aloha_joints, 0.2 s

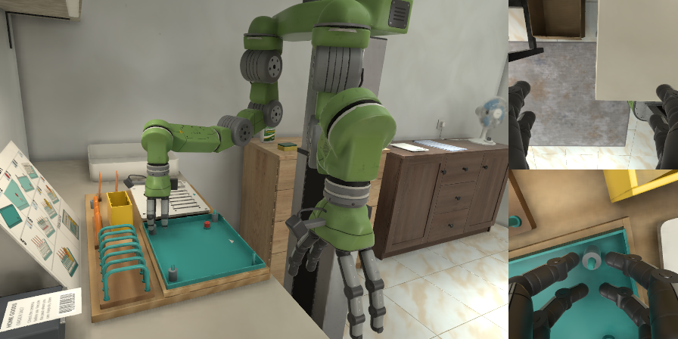R joints -24 -14 74 39 140 121 -92, 476 -15 833, 1 2 -100, -26 -97 -2, 25, tips 19 -21 146, 18 20 146, -18 14 144, -18 -13 144. L joints 55 -7 85 37 64 -152 99, 339 560 963, 0 0 -100, 0 -100 0, 126, tips 18 74 147, 18 -74 147, -18 -74 147, -18 74 147. Torso joints 703. Base. Camera 653 882 1274, -45 -85 -28, -89 45 7
[0.952, -0.123, 1.483, 0.638, 1.113, -2.658, 1.731, 1.00, 0.018, 0.074, 0.147, 0.018, -0.074, 0.147, -0.018, -0.074, 0.147, -0.018, 0.074, 0.147, -0.421, -0.248, 1.295, 0.681, 2.435, 2.112, -1.609, 0.20, 0.019, -0.021, 0.146, 0.018, 0.020, 0.146, -0.018, 0.014, 0.144, -0.018, -0.013, 0.144, 0.703, 0.000, 0.000, 0.000]

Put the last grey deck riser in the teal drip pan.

[0.952, -0.124, 1.484, 0.639, 1.113, -2.658, 1.731, 1.00, 0.018, 0.074, 0.147, 0.018, -0.074, 0.147, -0.018, -0.074, 0.147, -0.018, 0.074, 0.147, -0.403, -0.256, 1.391, 0.661, 2.369, 2.220, -1.670, 0.21, 0.019, -0.021, 0.146, 0.018, 0.021, 0.146, -0.018, 0.020, 0.146, -0.018, -0.020, 0.145, 0.703, 0.000, 0.000, 0.000]
